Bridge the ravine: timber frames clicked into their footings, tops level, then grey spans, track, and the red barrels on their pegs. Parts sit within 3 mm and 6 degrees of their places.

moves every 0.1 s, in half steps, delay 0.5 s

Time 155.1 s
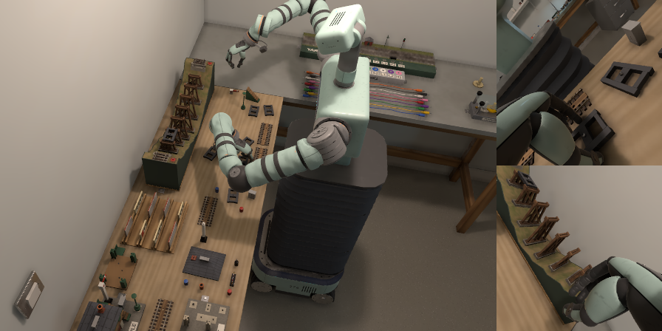C549 R511789629500600500400500492010t513528605i518551605m504551605e590744680 L522844547500600500401500516028t513489605i512432606m505464562e518794484

Lt501488498i502512498m500500498
Lt501483496i502517496m500500497
Lt501484497
Lt501483497i502518496m500500497
Lm500500497
hold
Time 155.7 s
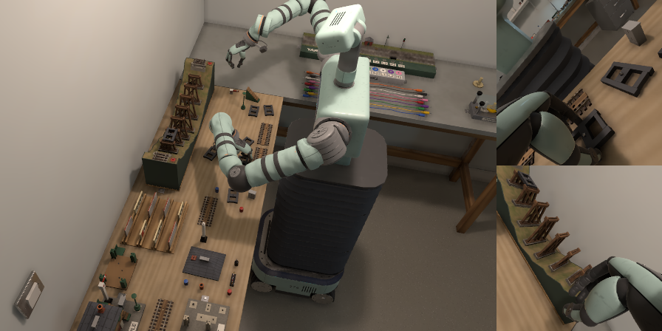C549 R511789629500600500400500492010t513528605i518551605m504551605e590744680 L522844547500600500401500516023t513486605i512436606m505464562e518794485

Lm500500497
L501496498500498500500
L498480499500494500500
L493462502502488501500m500500498
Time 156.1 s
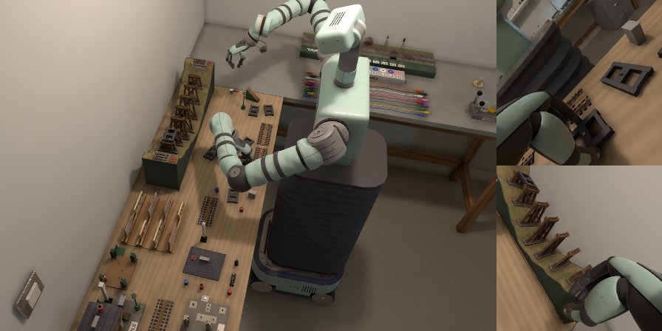C549 R511789629500600500400500492010t513528605i518551605m504551605e590744680 L522844547500600500401500516021t513484604i513437605m505464558e518794484

L483448507502474501500
L473442512500458500500
L465442516500448500500t501483496m500499499
L461446516501444498500
L458450517500442500500
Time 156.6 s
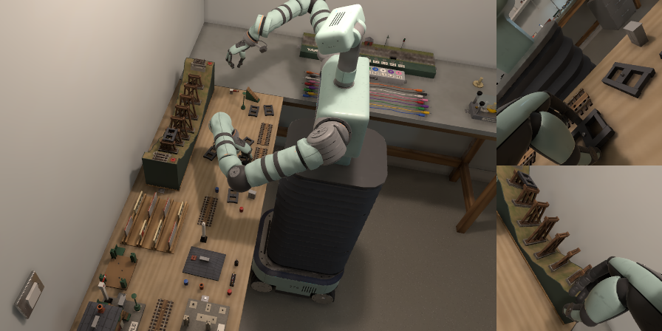C549 R511789629500600500400500492010t513528605i518551605m504551605e590744680 L521843547500600500401500514021t513484605i513437605m505464555e518793484

L460456518502442501500e499492485
L463458517502442501500e501496485
L461460516500442500500
L461462516500442500500
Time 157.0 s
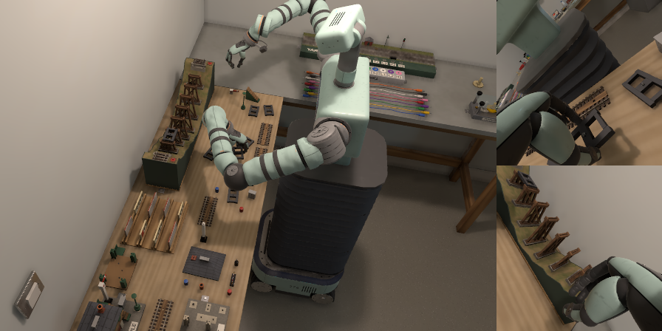C549 R511789629500600500400500492010t513528605i518551605m504551605e591744680 L516831550500600500401500485021t513484605i513437605m505463553e515787481

L461464516502442501500
L460466518502442501500
L460468518502442501500
L461468516502442501500
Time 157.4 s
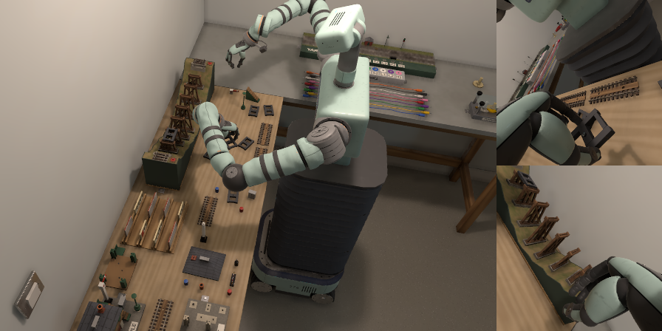C549 R511789629500600500400500492010t513528605i518551605m504551605e591744680 L506821554500600500417500444022t513484605i513437605m505463553e514784477

L461468516499442502500
L460470518499442502500
L462472519502442501500
L463474517502440501500
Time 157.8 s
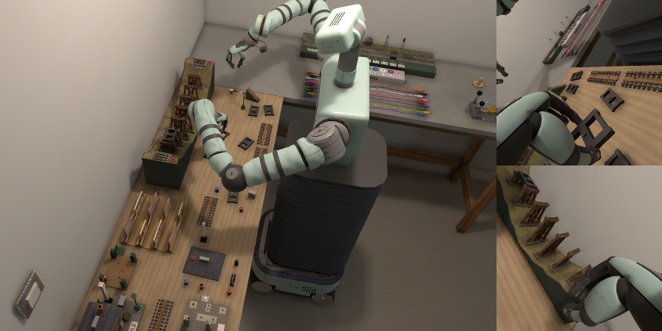C549 R511789629500600500400500492010t513528605i518551605m504551605e591744680 L497814558501600500450500414022t513484605i513437605m505463553e513781475

L463476517500440500500
L460476518499442502500e490482522
L460478518501442503500
L463480517502442501500
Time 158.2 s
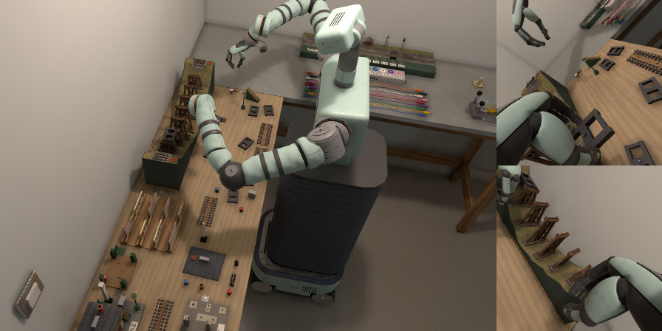C549 R511789628500600500400500492010t513528605i518551605m504551605e591744680 L488808563500600500492500400022t513484605i513437605m505463553e512777474

L463480517500442500500
L463484517499442502500
L461488516499440502500
L460492518500440500500
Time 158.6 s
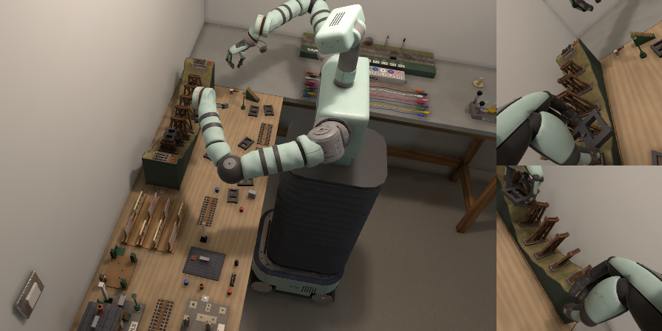C549 R511789628500600500400500492010t513528605i518551605m504551605e591744680 L479803567500600500536500407022t513484605i513437605m505463553e510772477

L463496517500442500500
L468506514497450501500
L473514512497458501500
L484520505499472502500
